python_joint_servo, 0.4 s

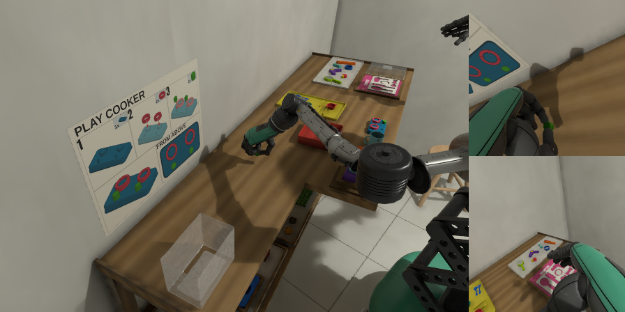R joints 7 59 54 143 68 -90 85, 430 -342 306, 60 48 -64, 69 -72 10, 96, tips 15 -12 123, 21 106 124, 4 106 125, -13 107 122, -28 104 102. L joints 89 63 -79 88 49 -73 70, 629 414 33, 0 0 -100, -77 -64 0, 2, tips 18 -34 106, 18 -58 108, 7 -44 67, -10 -40 59, -21 -40 54. Torso joints 165. Base. Camera 48 1012 650, 61 -53 -60, -66 -75 0
right.servo_j([0.130, 1.031, 0.950, 2.490, 1.179, -1.566, 1.492])
right.gripper.move(0.096)
right.move_thumb(0.015, -0.012, 0.123)
right.move_index(0.021, 0.106, 0.124)
right.move_middle(0.004, 0.106, 0.125)
right.move_ring(-0.013, 0.107, 0.122)
right.move_little(-0.028, 0.104, 0.102)
left.servo_j([1.554, 1.104, -1.378, 1.544, 0.860, -1.279, 1.221])
left.gripper.move(0.002)
left.move_thumb(0.018, -0.034, 0.106)
left.move_index(0.018, -0.058, 0.108)
left.move_middle(0.007, -0.044, 0.067)
left.move_ring(-0.010, -0.040, 0.059)
left.move_little(-0.021, -0.040, 0.054)
torso.move(0.165)
base.move(0.000, 0.000, 0.000)

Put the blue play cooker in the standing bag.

right.servo_j([0.129, 1.031, 0.949, 2.490, 1.178, -1.566, 1.492])
left.servo_j([1.555, 1.122, -1.360, 1.746, 0.690, -1.172, 1.253])
left.gripper.move(0.000)
left.move_thumb(0.018, -0.035, 0.105)
left.move_index(0.019, -0.053, 0.106)
left.move_middle(0.007, -0.045, 0.064)
left.move_ring(-0.010, -0.042, 0.057)
left.move_little(-0.021, -0.041, 0.052)
